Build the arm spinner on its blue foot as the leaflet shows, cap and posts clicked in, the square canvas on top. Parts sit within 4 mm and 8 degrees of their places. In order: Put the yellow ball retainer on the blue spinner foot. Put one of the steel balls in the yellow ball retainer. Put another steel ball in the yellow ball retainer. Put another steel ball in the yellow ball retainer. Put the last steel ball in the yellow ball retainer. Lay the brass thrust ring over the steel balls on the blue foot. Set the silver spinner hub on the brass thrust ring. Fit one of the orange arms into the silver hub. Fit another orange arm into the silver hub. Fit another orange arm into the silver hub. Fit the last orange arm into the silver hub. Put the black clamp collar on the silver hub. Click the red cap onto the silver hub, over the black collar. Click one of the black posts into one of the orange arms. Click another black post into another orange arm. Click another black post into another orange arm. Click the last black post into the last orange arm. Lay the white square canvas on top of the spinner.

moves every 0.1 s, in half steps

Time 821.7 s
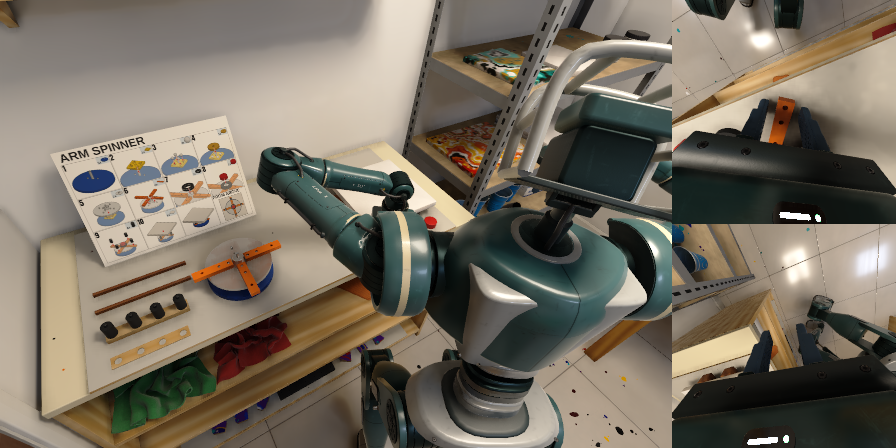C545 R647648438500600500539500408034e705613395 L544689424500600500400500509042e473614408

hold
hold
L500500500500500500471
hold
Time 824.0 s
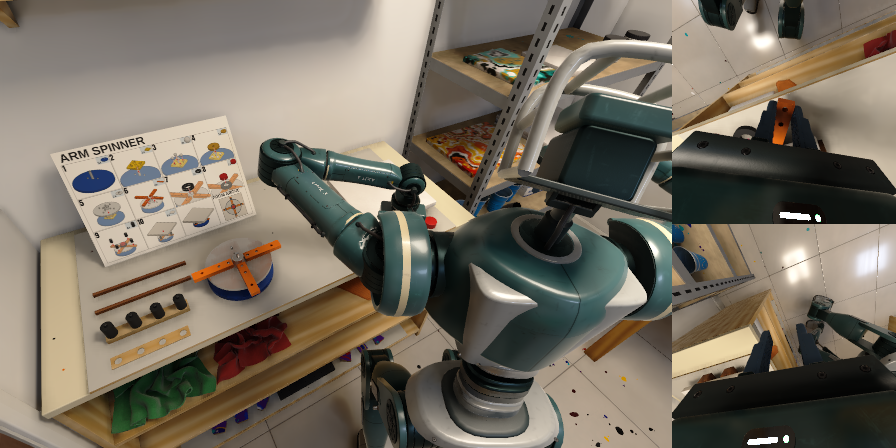C545 R647648438500600500539500408034e705613395 L547675417500600500400500508021e473608406

L417466540498484500500
L402488547500482500500e443504426
L398496547500482502500
L395500542500480502500
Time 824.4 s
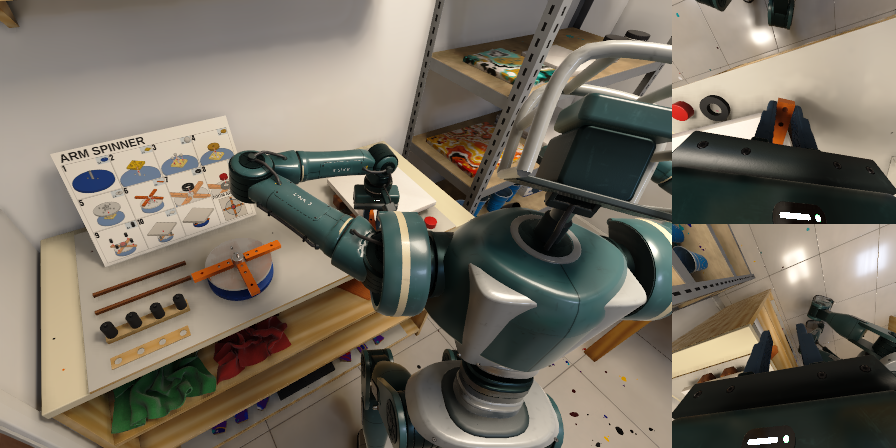C545 R647648438500600500539500408034e705613395 L528670426501600500400501496021e461608392

L392502532500480502500
L389500516500480502500
L389498502500480502500
L390498484500480502500
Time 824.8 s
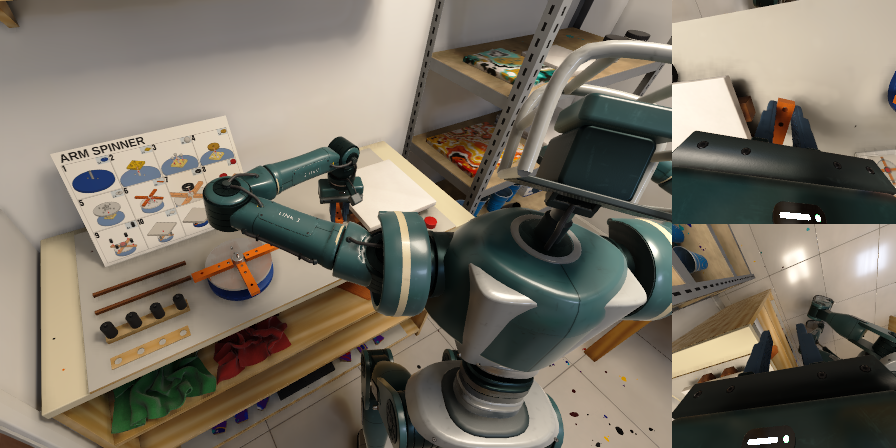C545 R647648438500600500539500408034e705613395 L508670430501600499401501483021e453613375

L393498469500480502500
L396496458500480502500
L397496456500482502500
L399496454500482500500
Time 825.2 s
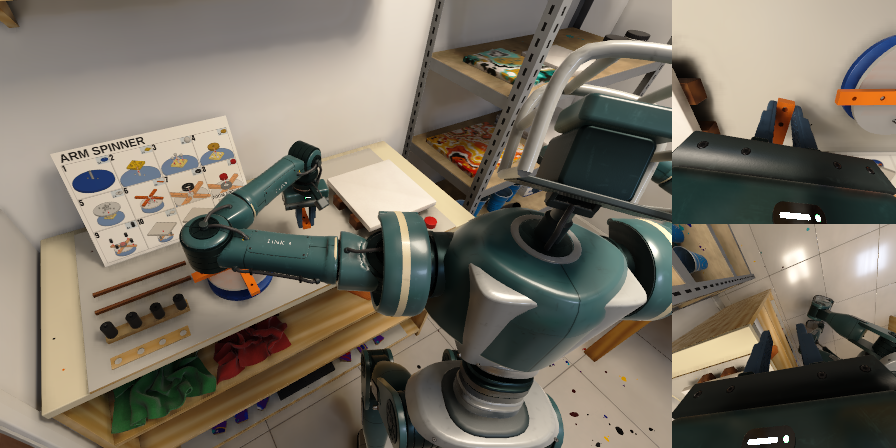C545 R647648438500600500539500408034e705613395 L483669422500600500405500468021e449618355

L399498452500482500500e504528414
L397498452500480502500e507528422
L397498454500480502500e511528431
L397496454498482502500e511522445
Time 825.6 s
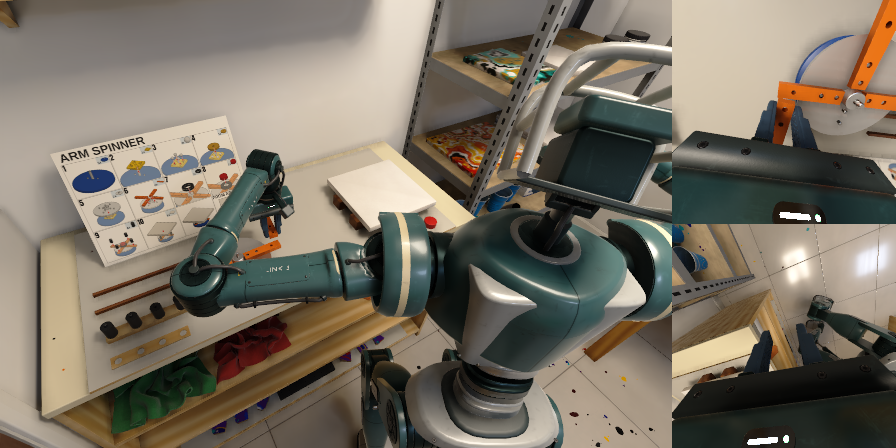C545 R647648438500600500539500408034e705613395 L461669412501600500411501455021e450624338

L399498454498482502500e512518451
L410504456498484502500e512516460
L425510464500486500500
L454520479500492500500
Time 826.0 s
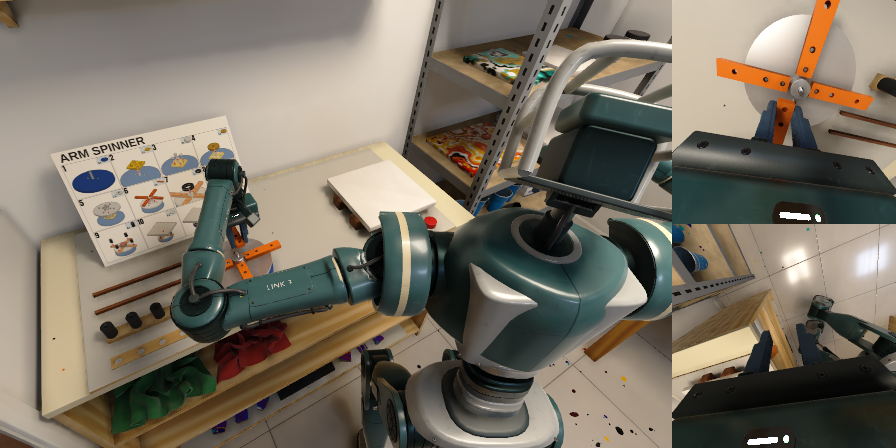C545 R647648438500600500539500408034e705613395 L444669404500600500416500446021e452627329

L481524493500496502500
L496518499
hold
hold
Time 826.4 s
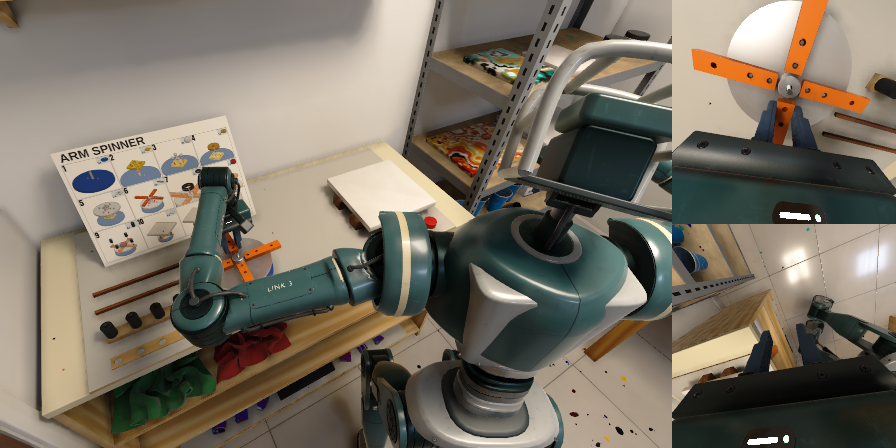C545 R647648438500600500539500408034e705613395 L440673402500600500418500443021e453627328

hold
L502506502500504498500
L502512502499508496500
L502514502
L502514500
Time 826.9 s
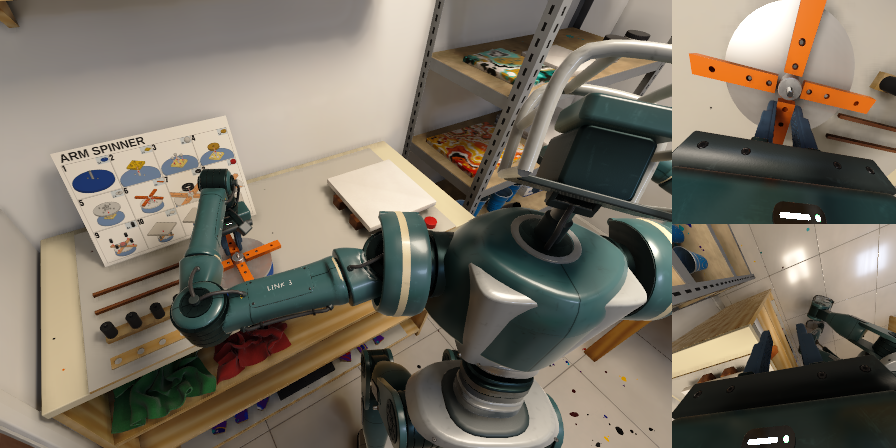C545 R647648438500600500539500408034e705613395 L440675402502600500416501446021e452627328

L502514500
L500514500500502500500
hold
L500504500
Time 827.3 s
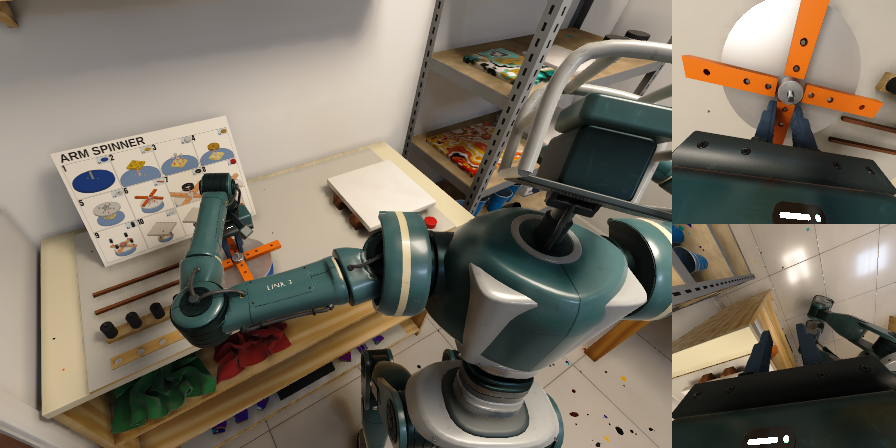C545 R647648438500600500539500408034e705613395 L440677402502600500415501447021e453627328

hold
hold
hold
L500502500500498500513
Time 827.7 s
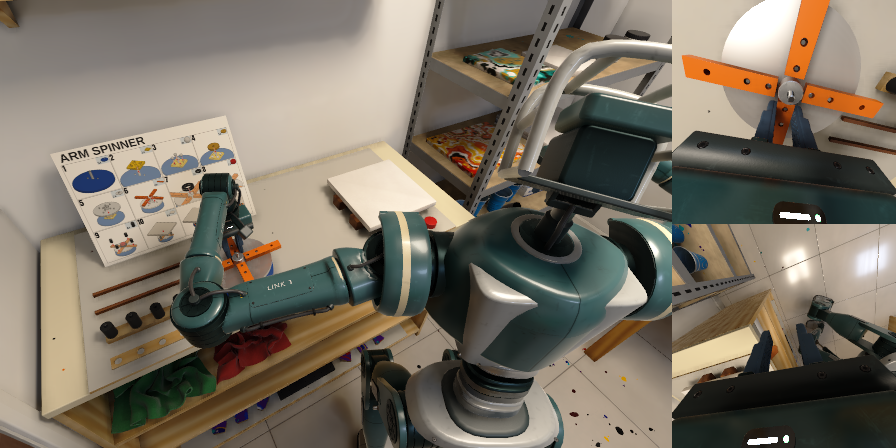C545 R647648438500600500539500408034e705613395 L440677402501600500415501447021e453627328

hold
L500500500500500500500
hold
L500492500
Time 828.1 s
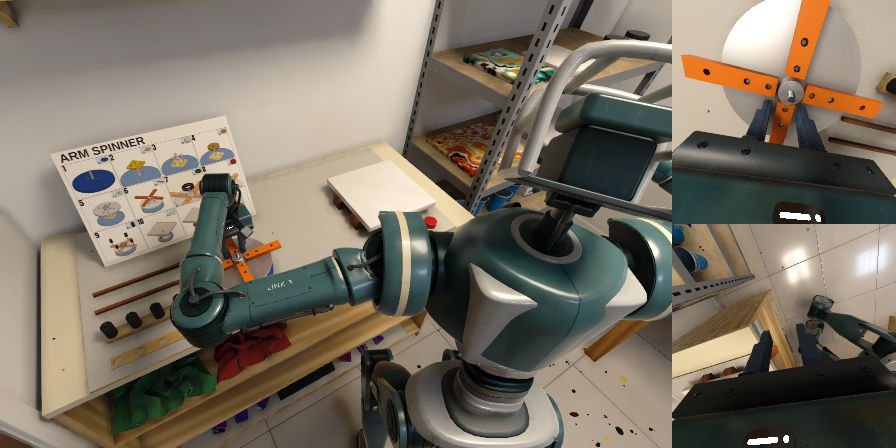C545 R647648438500600500539500408034e705613395 L440678402501600500415501447034e453627328

L500478500
L504458501500500500540
L513438506500500500540e496500513
L536438512500500500540e495502517
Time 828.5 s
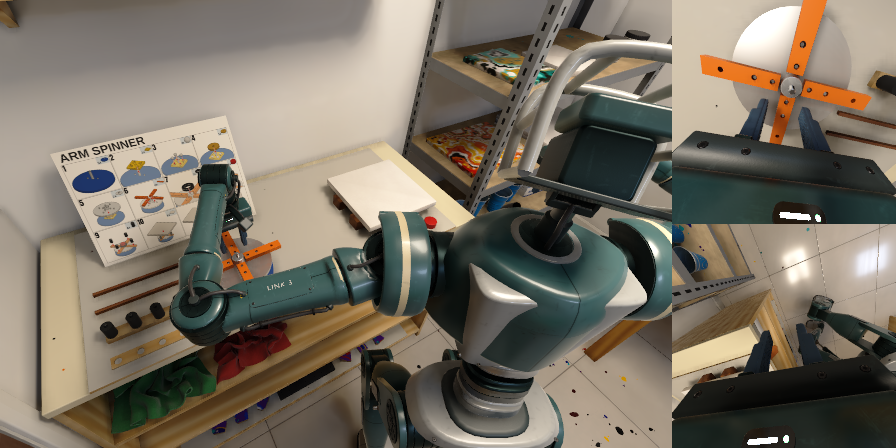C545 R647648438500600500539500408034e705613395 L442669403502600500415501447048e452627329

L570456521e493498521
L594478529e491488532
L603492532e490484540
L603500534500502500500e489484544
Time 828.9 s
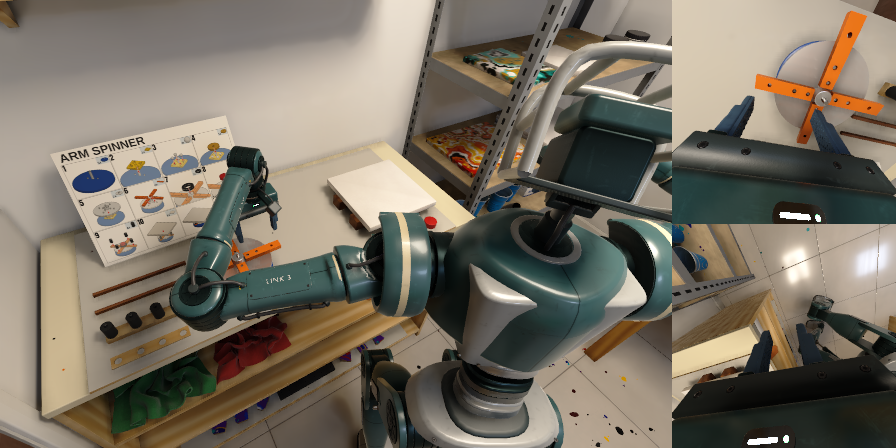C545 R647648438500600500539500408034e705613395 L456663407501600500415501447079e451625335

L605502531
L605502531
L605500531
L603500534
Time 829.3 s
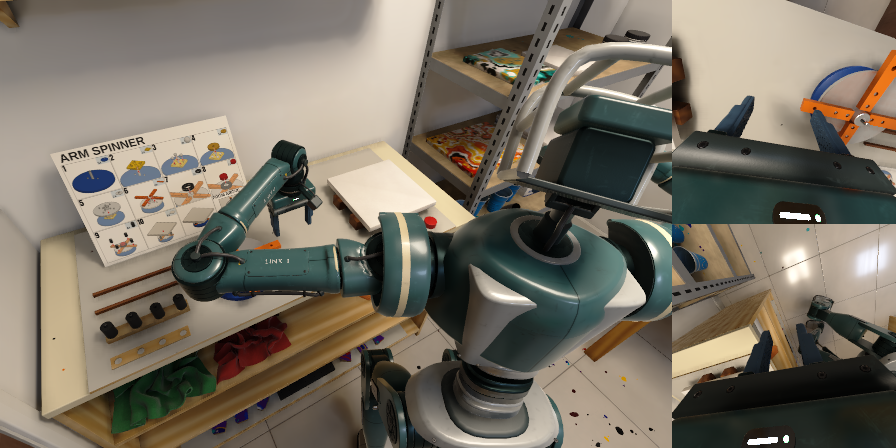C545 R647648438500600500539500408034e705614395 L481663415500600500415500448079e449620347

L603500532
L603500532e511466591
L603500532500502498500e516460597
L603498534
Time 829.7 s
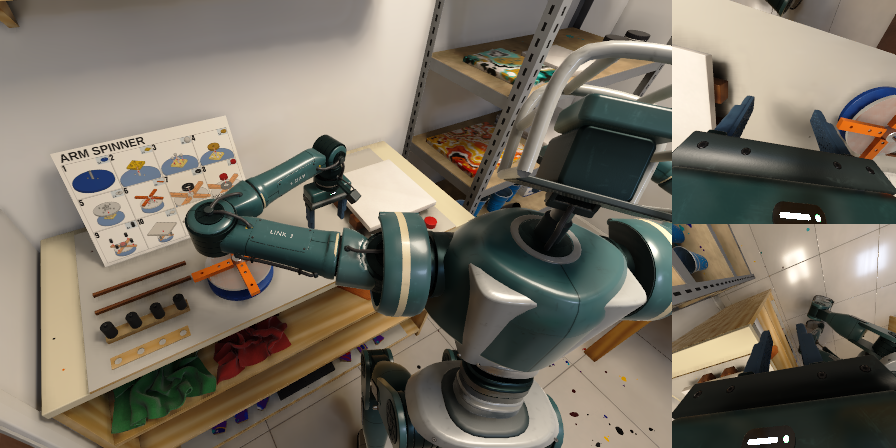C545 R647648438500600500539500408034e705613395 L502663421500600500415500448079e450613367

L603500532
L603500532
L603500534502502500500
L603500534
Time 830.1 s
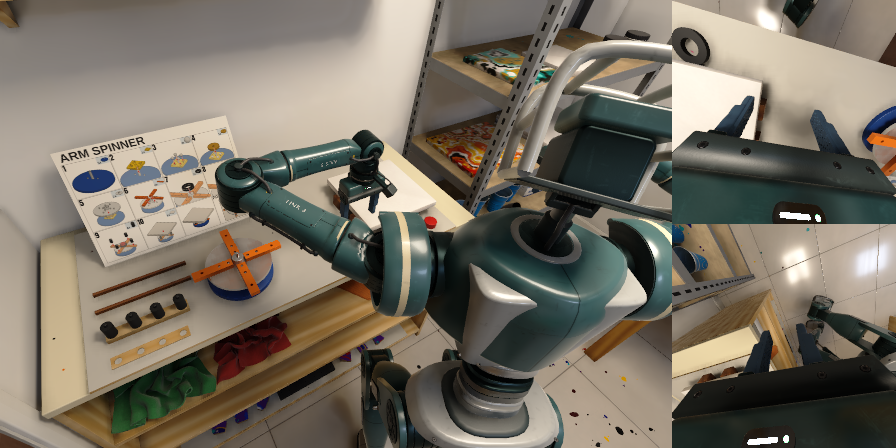C545 R647648438500600500539500408034e705613395 L521663427500600499414500448079e460607389

L601500534e570474592
L601500534
L603500534
L603502534
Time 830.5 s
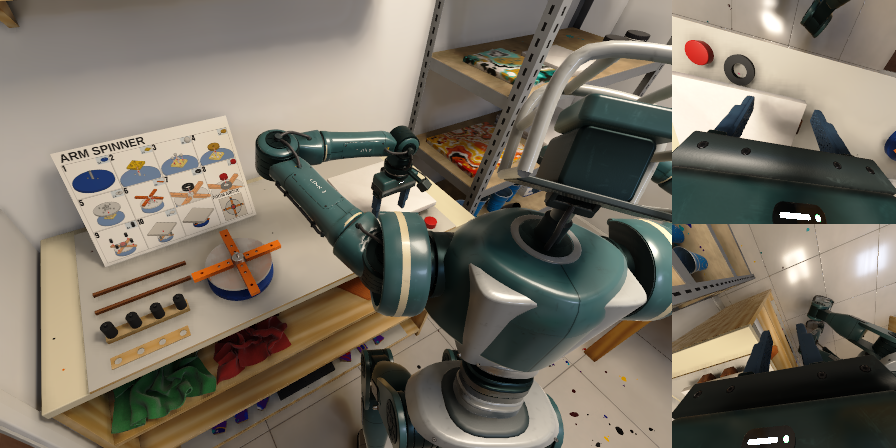C545 R647648438500600500539500408034e705613395 L543663434500600500414500449079e476603407

L601508532
L585522526500502500500
L560544518
L533552513e532518521
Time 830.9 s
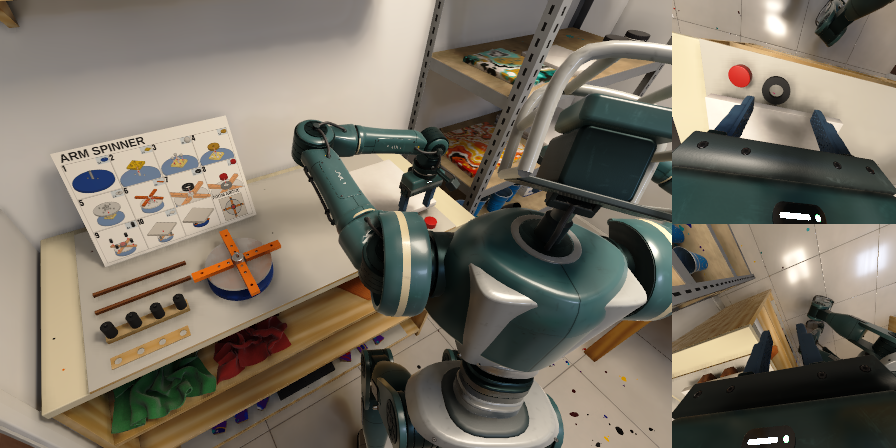C545 R647648438500600500539500408034e705613395 L564668440499600499414499450079e492605419

L511544506
L502528502
hold
hold
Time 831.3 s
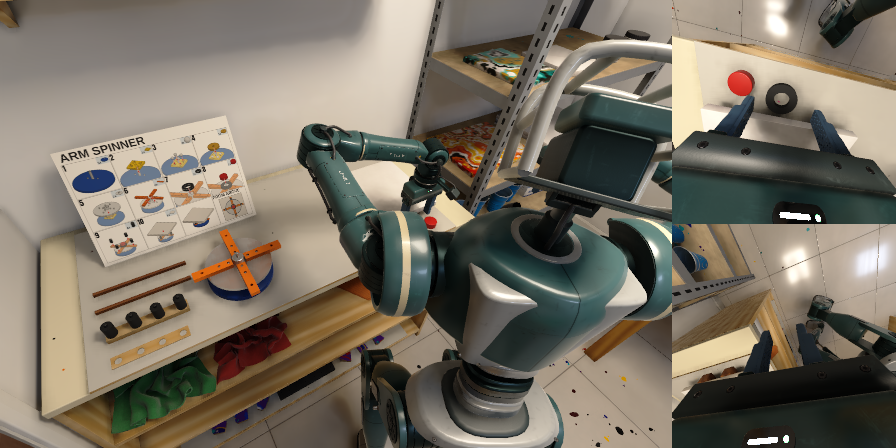C545 R647648438500600500539500408034e705613395 L565675441500600500414500450079e494607420

hold
hold
hold
L498500500
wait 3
L499512504
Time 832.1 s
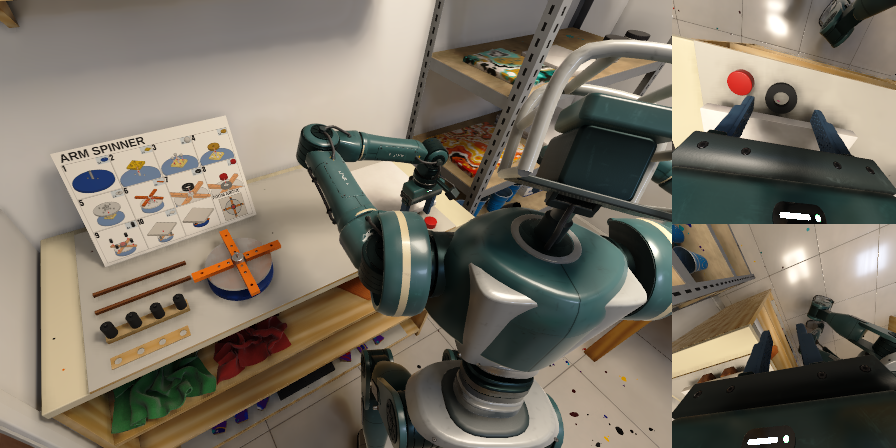C545 R647648438500600500539500408034e705613395 L565674441500600500414500450079e494607420

L498526511
L496542513
L498550511
L499548506
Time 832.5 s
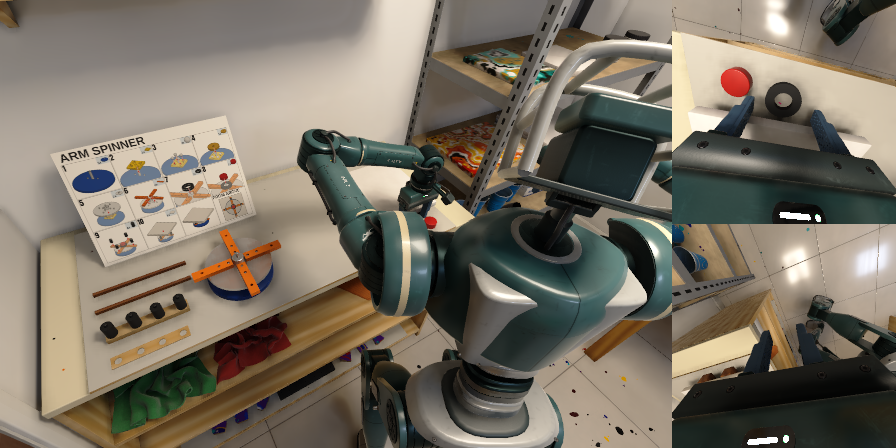C545 R647648438500600500539500408034e705613395 L564682443500600500414500450079e494611421

L498540502
L500530500
L500522498
L500512498
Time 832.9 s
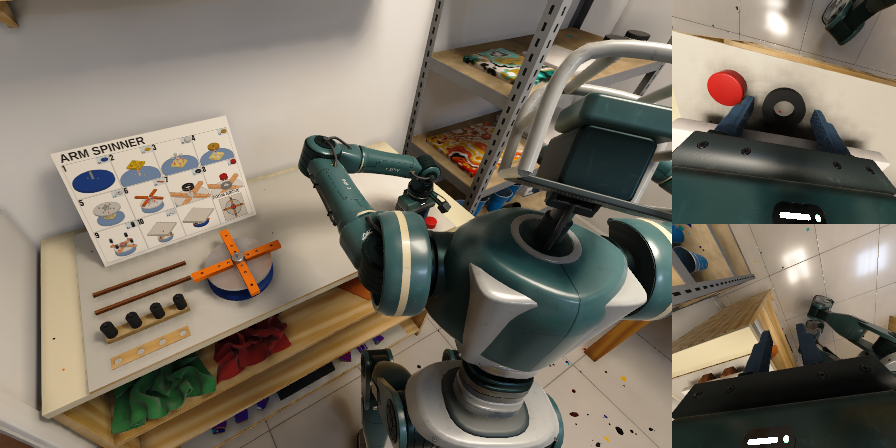C545 R647648438500600500539500408034e705613395 L564689443500600500414500450079e495615422

L500504500
hold
L500500500500500500470
hold
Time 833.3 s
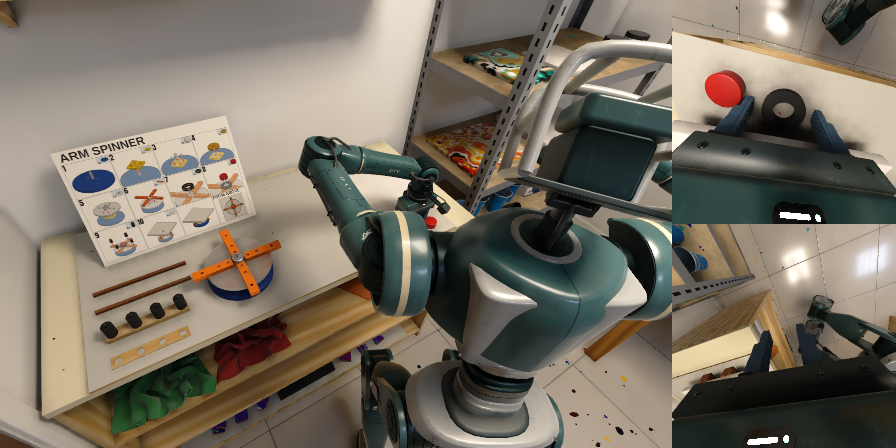C545 R647648438500600500539500408034e705613395 L564690443500600500414500450077e495615422

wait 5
L500500500500500500492
hold
hold
hold
hold
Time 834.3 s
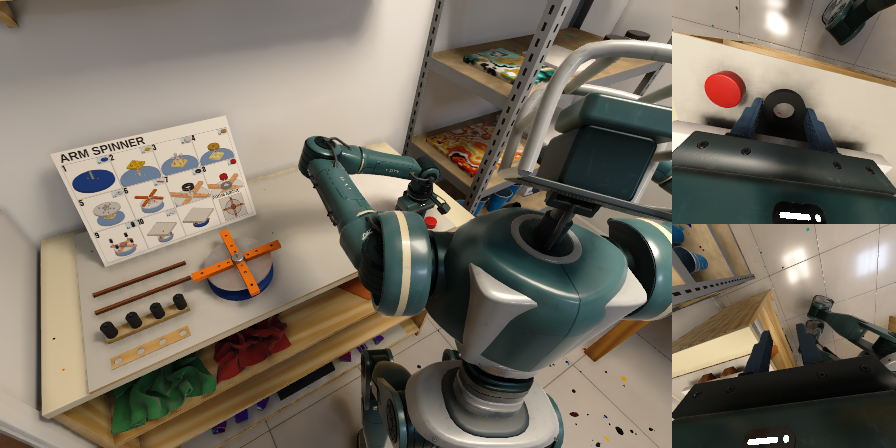C545 R647648438500600500539500408034e705613395 L564690443500600500414500450057e495615422

L502486498
L505474495
L512470484
L514470473
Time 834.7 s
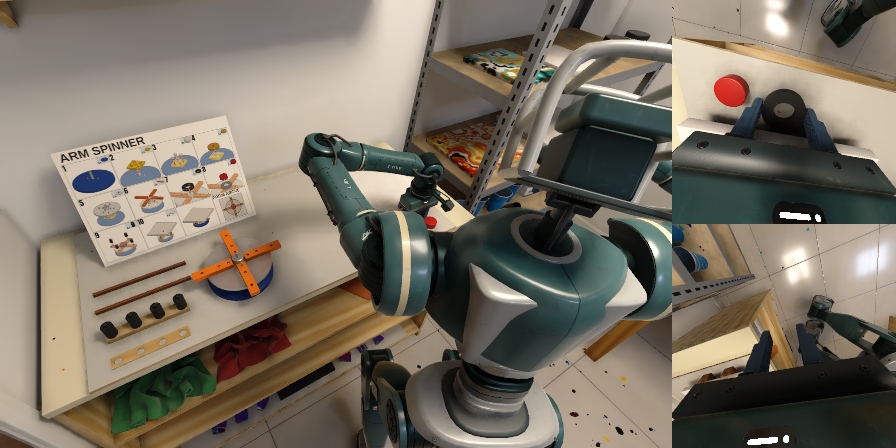C545 R647648438500600500539500408034e705613395 L566685441500600500414500450057e495613422

L507450479
L492430491
L459432495500496500500e457460473
L426448492e432468457
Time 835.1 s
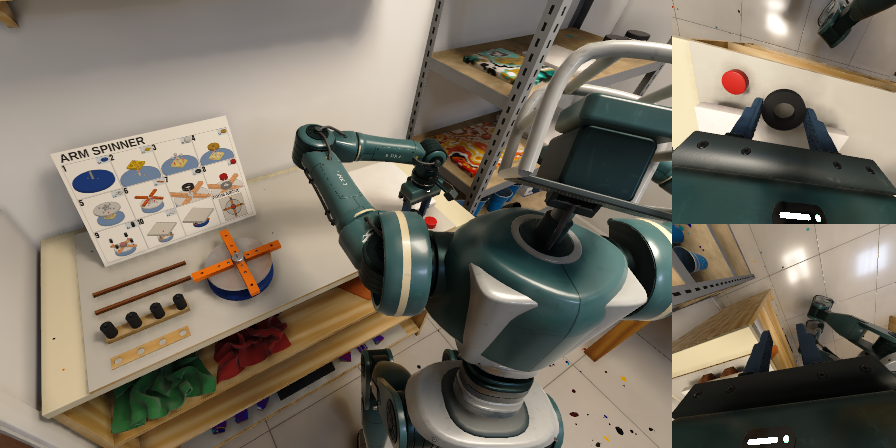C545 R647648438500600500539500408034e705613395 L561672438500600500414500448057e491607419

L403472488500494500500
L394490487498494500500
L392500487498494500500
L392502487500494500500
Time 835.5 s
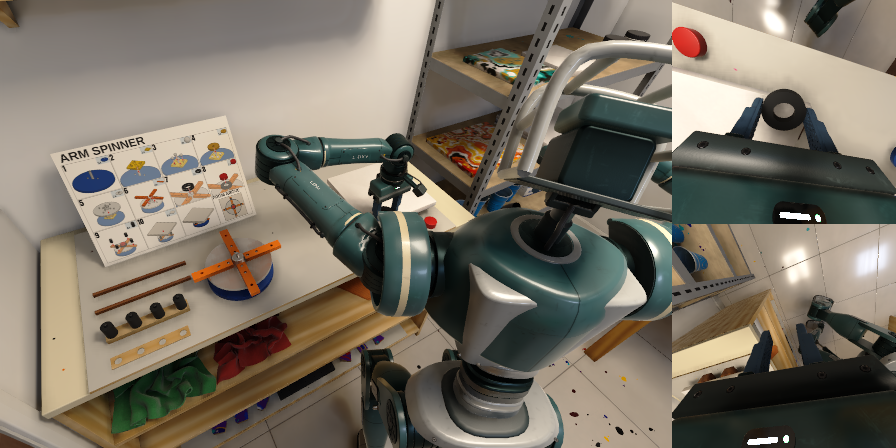C545 R647648438500600500539500408034e705613395 L539670436501600500416501445057e473606406

L392500487500494502500
L392500487500494502500
L394500487500494500500e445512414
L394500485500492500500e453512413
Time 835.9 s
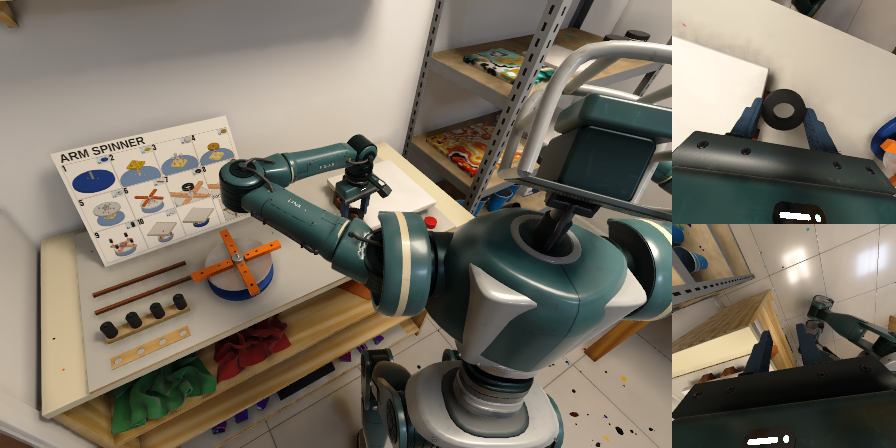C545 R647648438500600500539500408034e705613395 L519670434501600500419501442057e459610388

L393498479
L394498473498494502500
L397496466500494502500
L402496459500492502500
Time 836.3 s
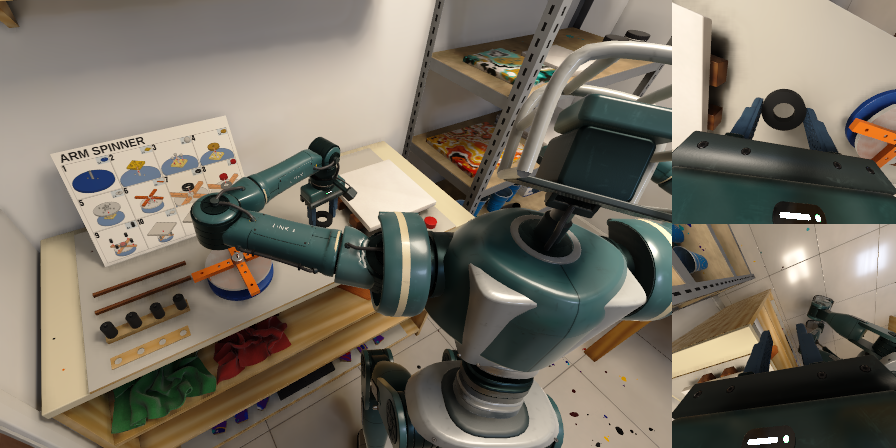C545 R647648438500600500539500408034e705613395 L494669427501600500422501438057e451614368

L405494453500494502500
L406492447498494502500
L410492444498494502500
L411492442500492500500
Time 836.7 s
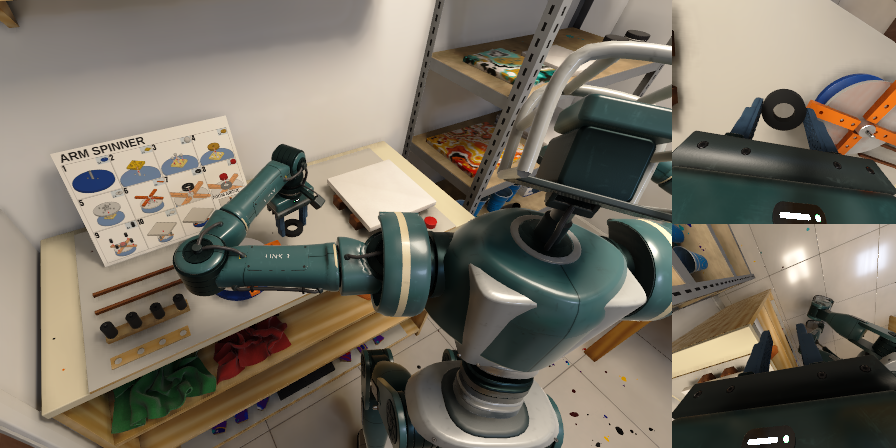C545 R647648438500600500539500408034e705613395 L475668416500600500425500434057e449620348

L409492440500494500500e512534415
L409492440500494502500e516532424
L411492442498494502500e517528434
L411494442498494502500e518514440
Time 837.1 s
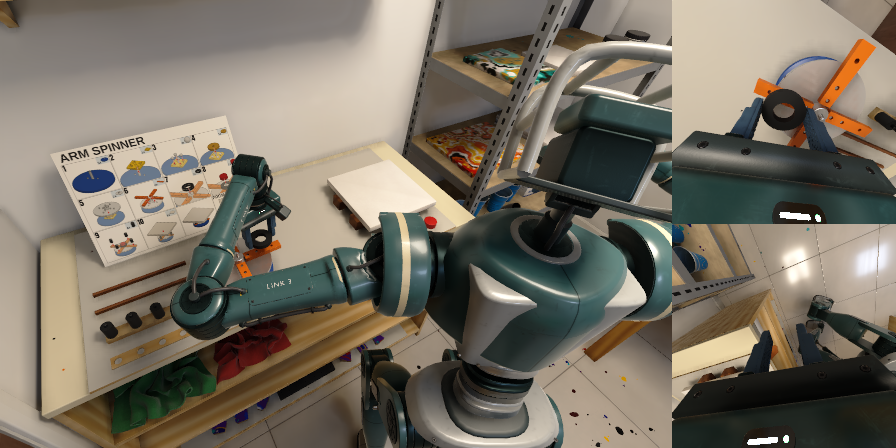C545 R647648438500600500539500408034e705613395 L456666403500600500428500431057e452627331

L420500448498494500500e516498449
L434508456498494500500e514498459
L461518474
L484524490
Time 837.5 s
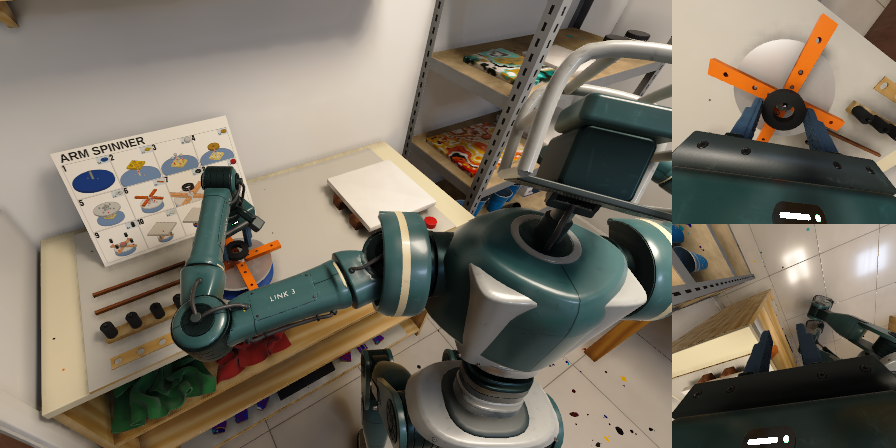C545 R647648438500600500539500408034e705613395 L445668396501600500430500429057e455627322

L498518498
hold
hold
hold
L500506502502500500500
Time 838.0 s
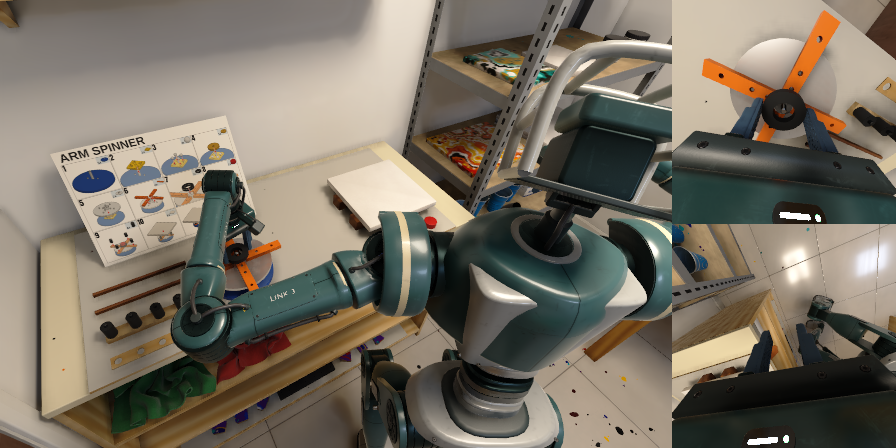C545 R647648438500600500539500408034e705613395 L444670395500600500430500429057e455627322

L500512502
L502514500
L500512500
L500512500
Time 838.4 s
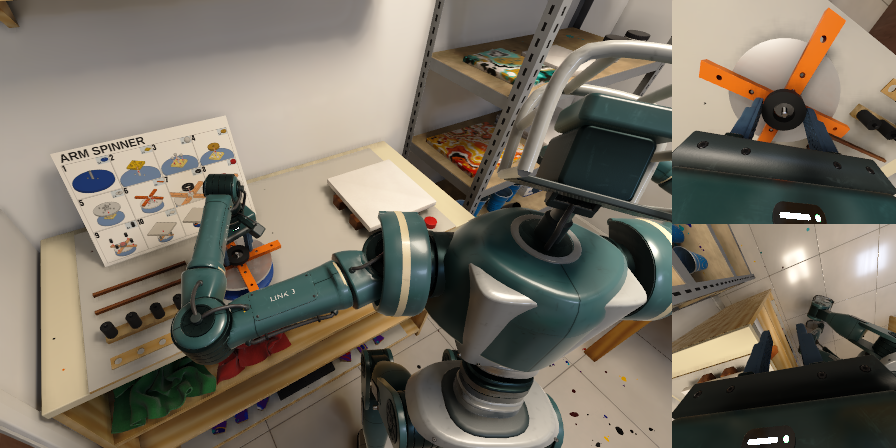C545 R647648438500600500539500408034e705613395 L445673396500600500430501429057e455627321

L500512500
L500508500
hold
hold
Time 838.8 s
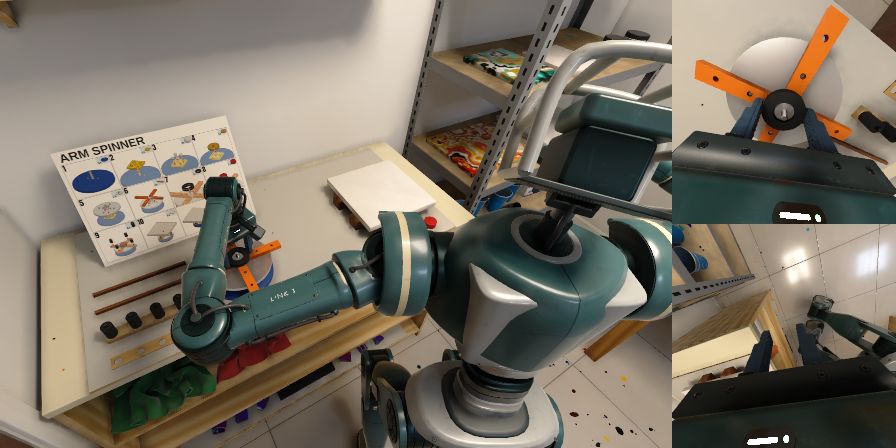C545 R647648438500600500539500408034e705613395 L445674396500600500430500429057e455627321

hold
L500500500500500500513
hold
hold
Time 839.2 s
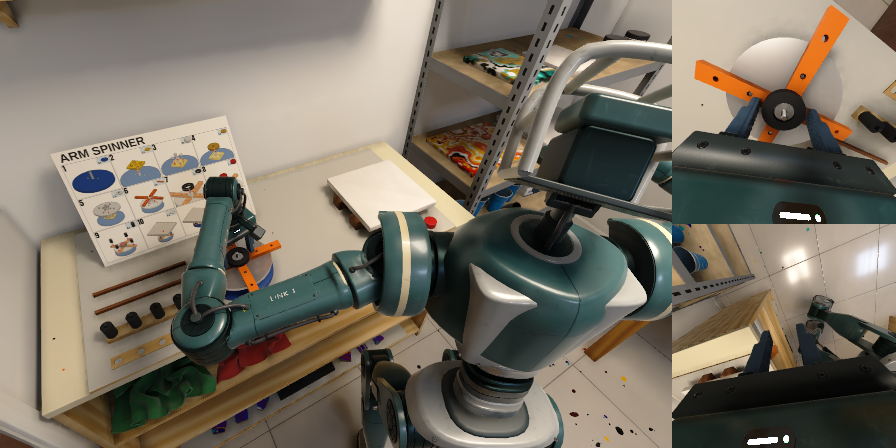C545 R647648438500600500539500408034e705613395 L445674396500600500430500429069e455627321

hold
L500492500
L500476500
L512460508500500502492
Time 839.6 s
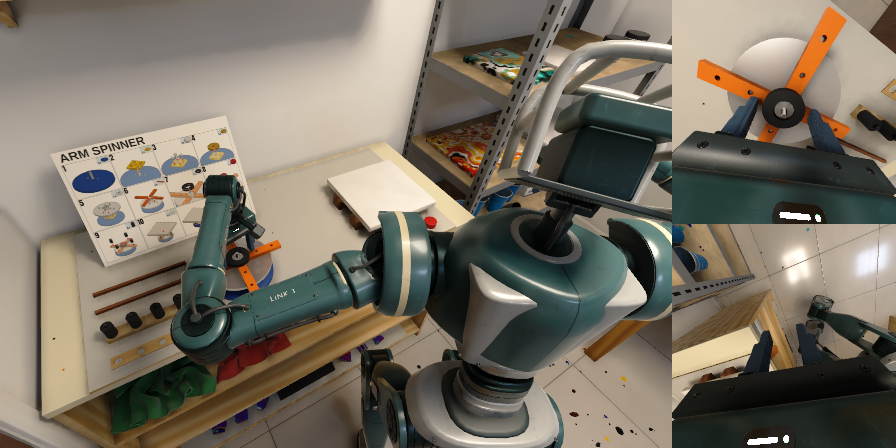C545 R647648438500600500539500408034e705613395 L445672396500600501430501429070e455627321

L532450521e490502526
L557458537500500500500
L578476554
L589494562
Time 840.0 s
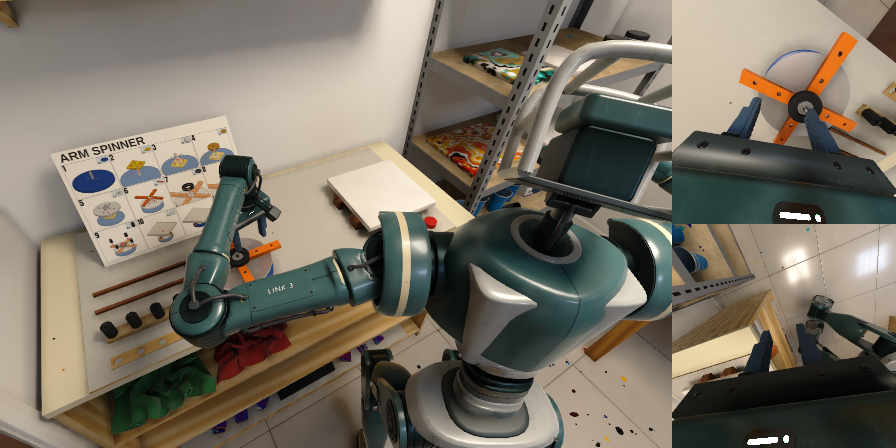C545 R647648438500600500539500408034e705613395 L455664403500600501430500429062e452626329

L594500564
L594502564
L594500564
L596500563
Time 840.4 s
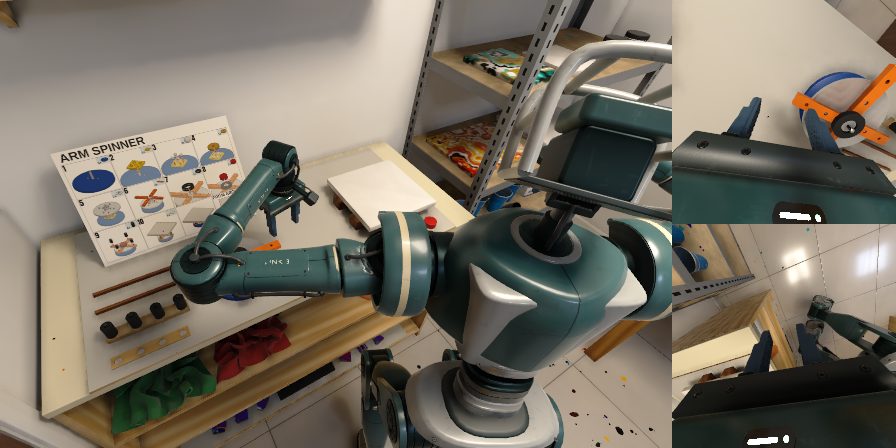C545 R647648438500600500539500408034e705613395 L472664415499600500430500429062e449620346

L595500561
L596500555
L600500550e519470600
L603500544e525470599
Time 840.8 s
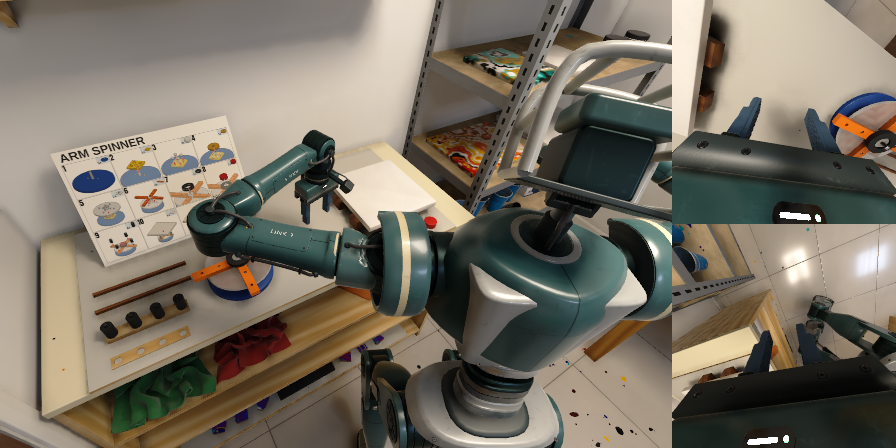C545 R647648438500600500539500408034e705613395 L493664427499600500430499429062e451615368

L604498540
L608500531500500498500
L610500526
L609500524
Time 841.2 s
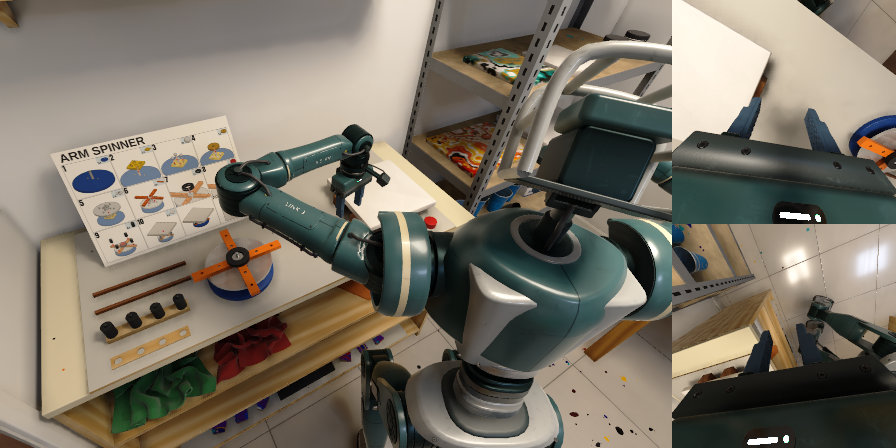C545 R647648438500600500539500408034e705613395 L518664435499600500430499429062e459610389

L609500524e563478589
L611500522
L611500522
L609500522
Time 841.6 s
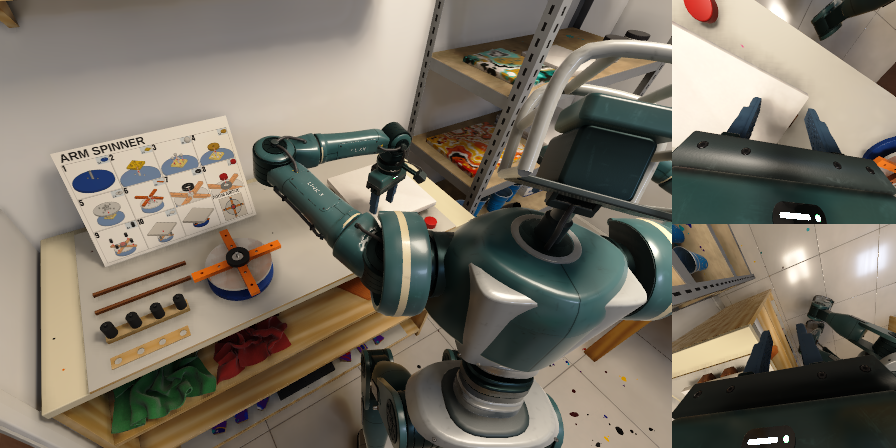C545 R647648438500600500539500408034e705613395 L541664440499600500430499429062e474606407

L609500524
L611500524
L611500524e598492553
L607506523e599494544
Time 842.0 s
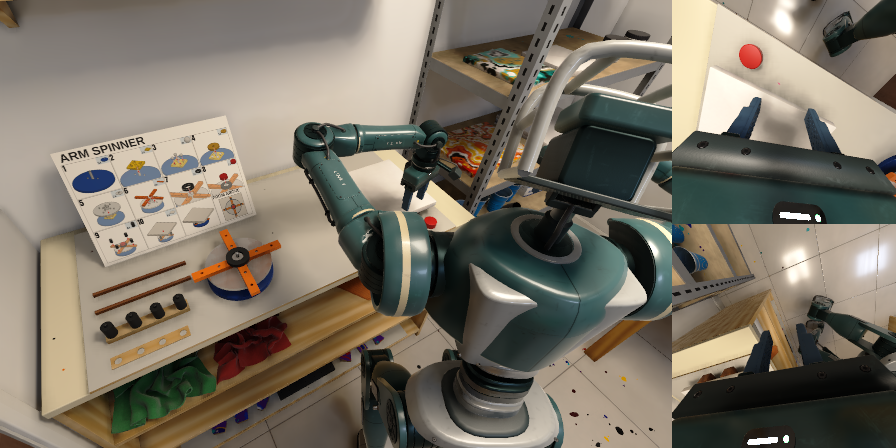C545 R647648438500600500539500408034e705613395 L565664445499600500430499429062e494605420

L601518522
L580540517
L546562511
L519564505
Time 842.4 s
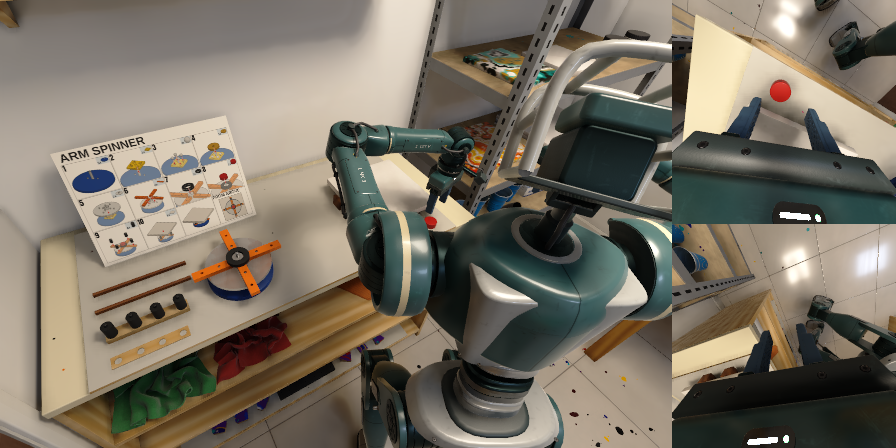C545 R647648438500600500539500408034e705613395 L582672448499600500430499429062e510609426

L504550501
L500532500
hold
hold
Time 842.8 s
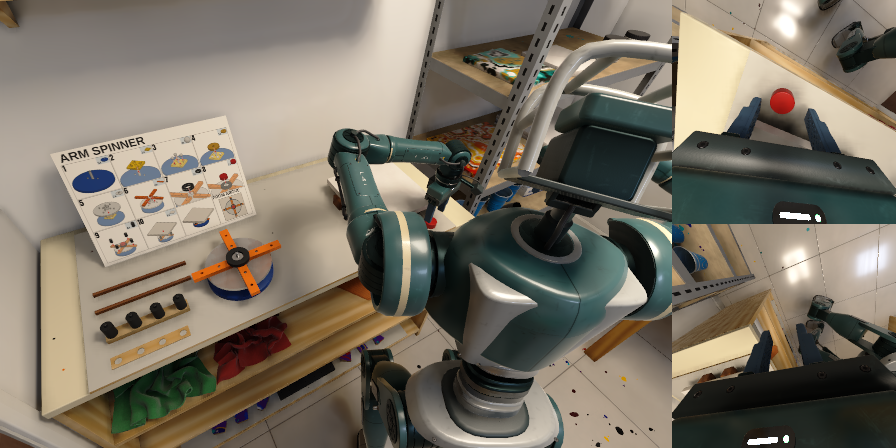C545 R647648438500600500539500408034e705613395 L582679448499600500430500429062e511613427

hold
L496514503
L495528507
L495538507
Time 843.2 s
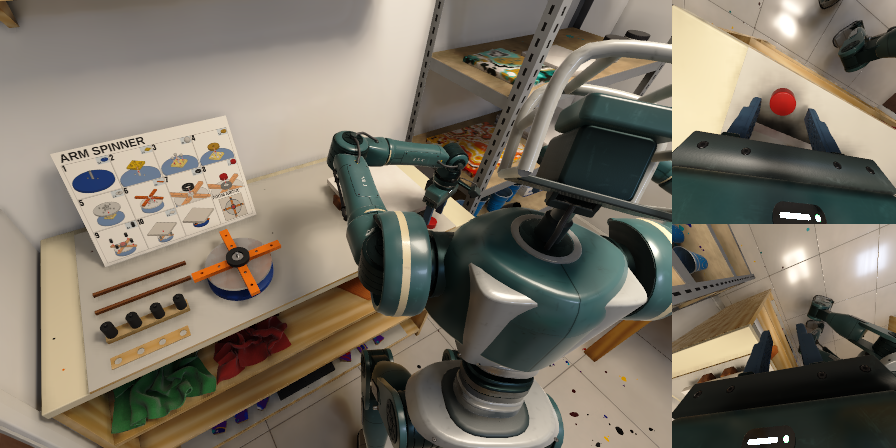C545 R647648438500600500539500408034e705613395 L581683449500600500430500429062e511614427

L499538504500500498500
L500532500
L500524500
L500514500
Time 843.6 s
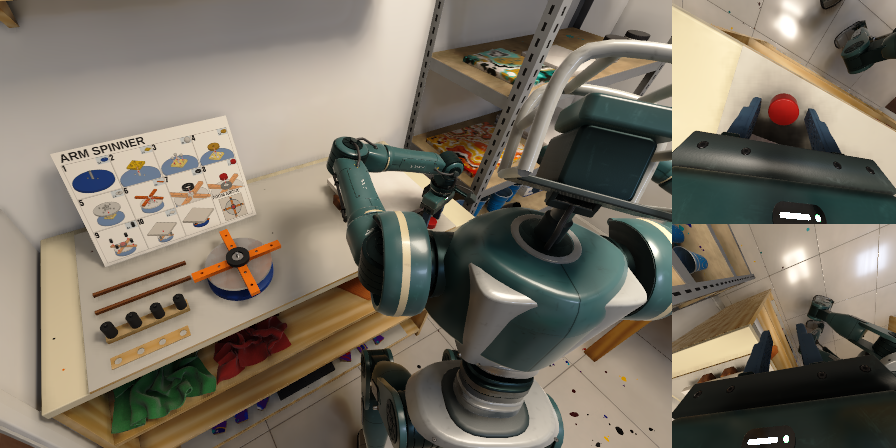C545 R647648438500600500539500408034e705613395 L581689449500600500430500429062e511618427

hold
hold
L500500500500500500469
hold
hold
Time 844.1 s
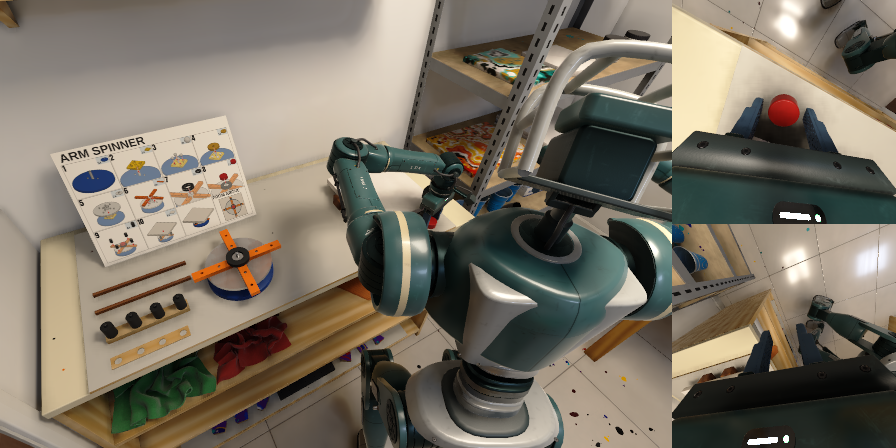C545 R647648438500600500539500408034e705613395 L581689449500600500430500429052e511618427

hold
hold
hold
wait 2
L500484500
